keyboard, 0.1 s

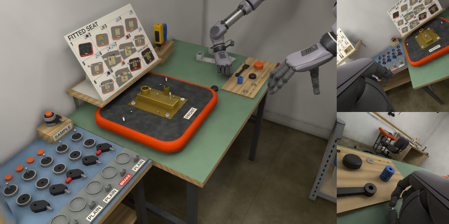R 284 894 1426, 8 98 -16, 17 -17 -97, 0, tips 15 36 108, 22 55 110, 5 44 68, -12 41 61, -27 39 55. L 332 494 720, -2 100 -8, 97 0 -24, 96, tips 15 12 123, 26 -105 124, 5 -106 125, -16 -106 122, -40 -102 103. Base. Camera 893, -2 62 79, 100 3 0

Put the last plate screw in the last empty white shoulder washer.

R> a1 r5 w1 e1
